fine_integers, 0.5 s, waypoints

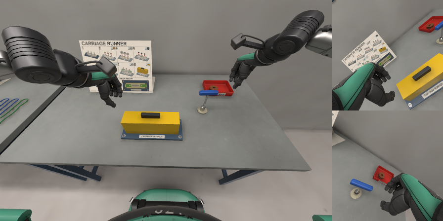R 526 -267 1019, 0 1 -100, 99 -15 0, 30, tips 15 25 125, 20 70 126, 4 69 125, -13 70 121, -28 71 109. L 419 187 1018, 2 -3 -100, -100 6 -2, 34, tips 15 -23 124, 21 -72 125, 3 -72 125, -12 -72 122, -27 -74 109. Base. Camera 139 2 1288, 65 2 -76, 2 -100 0
52559,-26664,101908,-23824,-20394,-76,2993,1504,2456,12462,2046,6977,12580,355,6921,12531,-1283,6976,12137,-2779,7140,10901,41860,18679,101788,21465,-22846,570,3421,1505,-2250,12401,2084,-7155,12547,340,-7187,12500,-1220,-7172,12185,-2748,-7372,10914,0,0,0

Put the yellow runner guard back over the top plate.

done
